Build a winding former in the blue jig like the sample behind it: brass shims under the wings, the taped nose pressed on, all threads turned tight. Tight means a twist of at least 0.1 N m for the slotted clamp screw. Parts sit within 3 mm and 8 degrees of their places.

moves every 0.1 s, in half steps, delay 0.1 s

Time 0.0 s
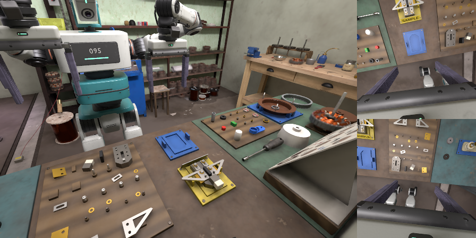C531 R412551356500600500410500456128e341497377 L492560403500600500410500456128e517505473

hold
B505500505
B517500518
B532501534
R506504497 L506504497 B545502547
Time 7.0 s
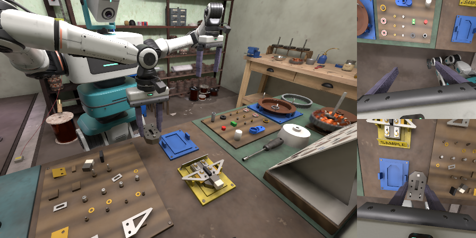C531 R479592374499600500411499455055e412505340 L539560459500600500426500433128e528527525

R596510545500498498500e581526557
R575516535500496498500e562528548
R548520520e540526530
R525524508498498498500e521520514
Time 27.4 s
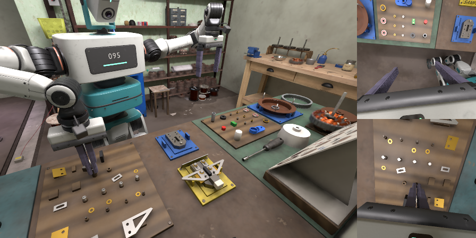C531 R434607340500600500412500452004e364516327 L539560459500600500426500433128e528527525

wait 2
R500490500
R500478500
R500464502
R504454502
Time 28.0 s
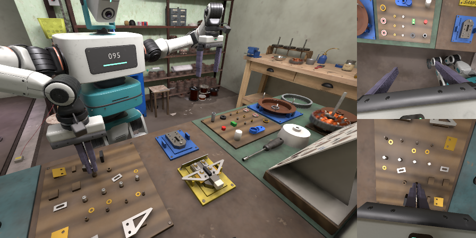C531 R434605340500600500412500452004e363516327 L539560459500600500426500433128e528527525

R515452509
R534456519e534470505
R563464536e570462506
R588472550e598464509
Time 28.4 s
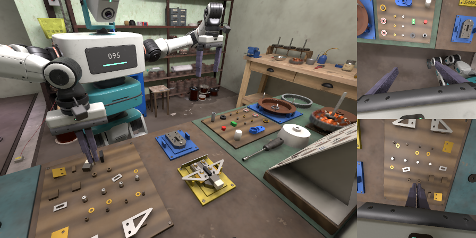C531 R438595342500600500412500452004e366511328 L539560459500600500426500433128e528527525

R601482557e613474514
R607490562e616484522
R609494564e616492530
R609498564e613498538
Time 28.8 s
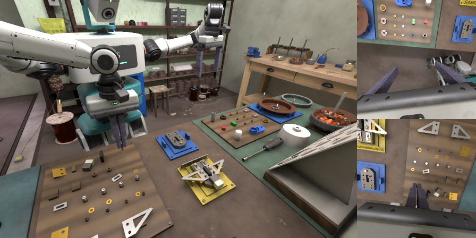C531 R459590354499600500412499452004e390505332 L539560459500600500426500433128e528527525

R609500562e609504544
R609504562e606512552
R609508562e601520559
R607510560e595526565
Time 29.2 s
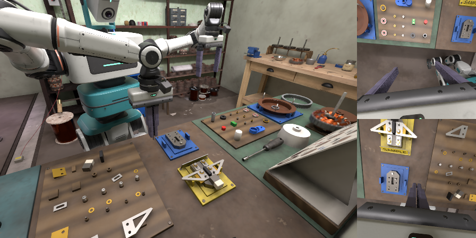C531 R483590368499600500412499452004e415506342 L539560459500600500426500433128e528527525

R594514551e579528561
R573520539
R548522524
R529524511
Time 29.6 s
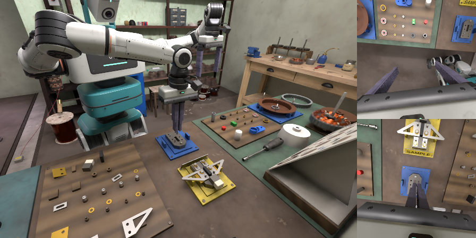C531 R503593380499600500412499452004e434512355 L539560459500600500426500433128e528527525

R512528503
R502530500
R500522498
R500512498
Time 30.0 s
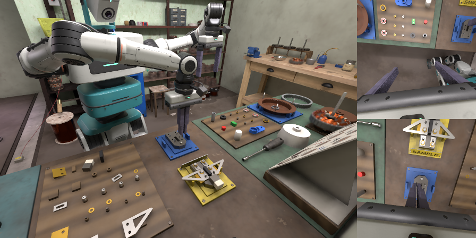C531 R506599382500600500412500452004e437516358 L539560459500600500426500433128e528527525

hold
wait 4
R500500500
R500502500
R500506500
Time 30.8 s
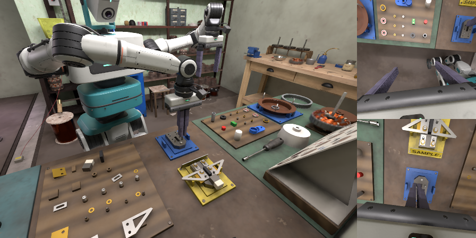C531 R506601382500600500412500452004e437517358 L539560459500600500426500433128e528527525

R500510500
R498512500
R498514500
R500500500
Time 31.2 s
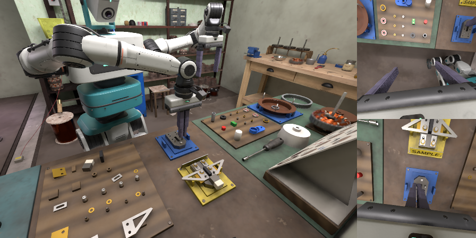C531 R506602382500600500412500453004e437517357 L539560459500600500426500433128e528527525

hold
hold
hold
hold
